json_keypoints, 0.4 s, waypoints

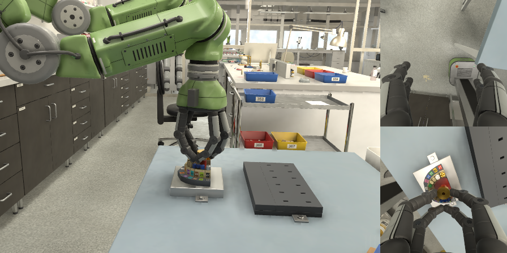R 493 -132 75, -1 0 -100, 87 -49 -1, 20, tips 18 -17 146, 18 18 146, -18 5 146, -18 -5 146. L 453 332 157, 0 0 -100, 0 -100 0, 126, tips 18 74 147, 18 -74 147, -18 -74 147, -18 74 147. Base. Camera 413 -821 298, 8 97 -24, 100 -8 2
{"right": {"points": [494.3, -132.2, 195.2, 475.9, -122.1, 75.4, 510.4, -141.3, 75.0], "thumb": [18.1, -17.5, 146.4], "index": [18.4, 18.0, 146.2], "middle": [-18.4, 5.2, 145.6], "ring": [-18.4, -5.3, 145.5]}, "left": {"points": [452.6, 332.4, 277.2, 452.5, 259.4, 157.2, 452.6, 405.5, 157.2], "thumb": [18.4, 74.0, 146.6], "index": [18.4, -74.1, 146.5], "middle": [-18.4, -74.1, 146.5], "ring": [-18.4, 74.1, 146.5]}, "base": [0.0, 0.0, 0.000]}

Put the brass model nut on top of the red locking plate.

{"right": {"points": [494.0, -131.3, 194.4, 474.1, -118.7, 74.7, 511.2, -142.6, 74.1], "thumb": [18.0, -20.7, 146.6], "index": [18.4, 20.9, 146.2], "middle": [-18.4, 8.2, 146.0], "ring": [-18.4, -8.3, 145.9]}, "left": {"points": [453.0, 332.4, 277.1, 452.8, 259.4, 157.1, 452.9, 405.5, 157.1]}, "base": [-0.1, 0.1, 0.000]}
